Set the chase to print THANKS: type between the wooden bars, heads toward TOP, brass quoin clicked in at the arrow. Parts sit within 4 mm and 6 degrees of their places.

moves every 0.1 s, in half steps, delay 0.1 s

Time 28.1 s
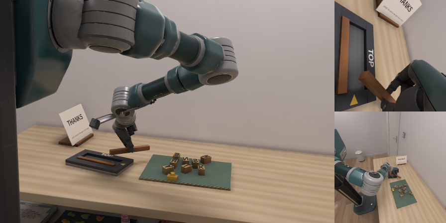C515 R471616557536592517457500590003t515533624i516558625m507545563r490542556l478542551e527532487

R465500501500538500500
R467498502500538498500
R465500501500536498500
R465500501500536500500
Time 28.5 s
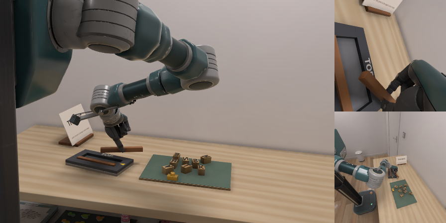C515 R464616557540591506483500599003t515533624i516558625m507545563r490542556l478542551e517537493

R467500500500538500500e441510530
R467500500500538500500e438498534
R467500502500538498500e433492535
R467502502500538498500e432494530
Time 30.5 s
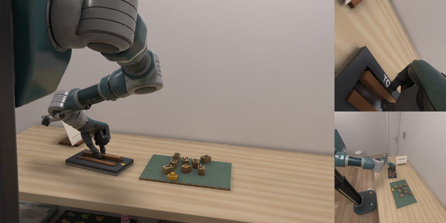C515 R448624559541589483539499592003t515533624i516558625m507545563r490542556l478542551e483544504

R499508498502500507500
R499510498503500505500
R499506498
R499502498
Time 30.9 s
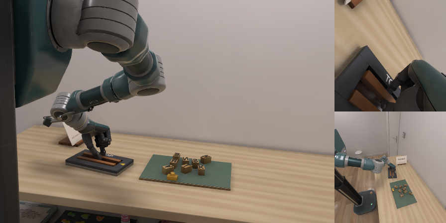C515 R449626558538591485539499592003t515533624i516558626m507545563r490543556l478542551e484545503

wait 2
Rt501507498i501493498
Rt499500500i500499500
Rt500499500i500501500
Rt500499500i500502500
Rt501498500i500502500
Rt500498500i499503500
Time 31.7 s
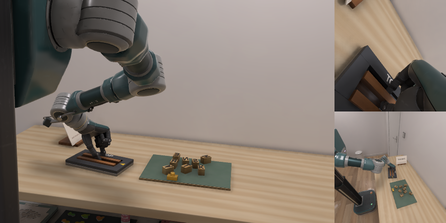C515 R448626558538591485539499592006t515531624i516559626m507545563r490543556l478542551e485545503

Rt500497500i499505500
hold
Ri499506500
Rt500497500i499507501
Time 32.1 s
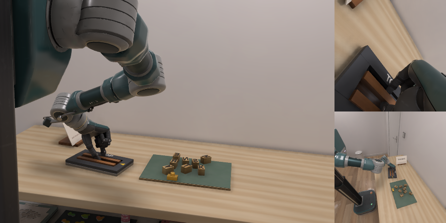C515 R448626558538591485539499592008t515530624i516560625m507545563r490543556l478542551e485545503

Ri499507501
Ri499508501
R498498500505500497500t500496500
R498494500514500495500i498509502
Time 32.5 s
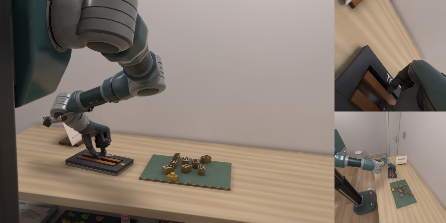C515 R448626558538591485539499592008t515530623i516560624m507545563r490543556l478542551e485545503

R501492504518500492500t500495501
R505492514521500491500i498510503e488488507
R507498520516500494500t500500501i498510502e485484511
R509500523t500504500
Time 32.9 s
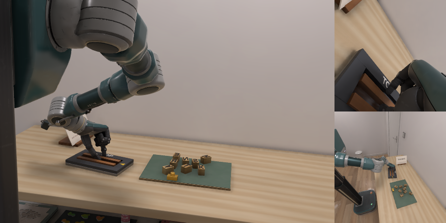C515 R449624560542590497539485591012t515525624i516559624m507545563r490543556l478542551e483544504

R505502514i499503501
Ri500498500m500500502r500499502l500499501
R500498494i501496499
R497496489t501505499i501496499
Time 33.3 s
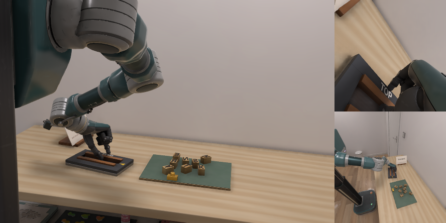C515 R450625563543590498539484591016t515526625i514569627m507545564r490543557l478541551e482543505

R495486488i501496499l500500501
R494472490
R496470493t499500500i500499500m500500502r500499502l501500502
Rt500499501m500499505r500500503l500500503
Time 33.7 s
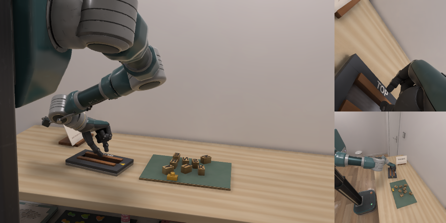C515 R449621561543590498539483591009t516531624i515565625m507545565r490542558l478541553e484541505

R499496498m499500504r500500504l501499505
Rt500499500m499501504r500500504
Rm500501503r500500502l500500502
R497488497t500495500i500504500m500500502r500500502l500500502
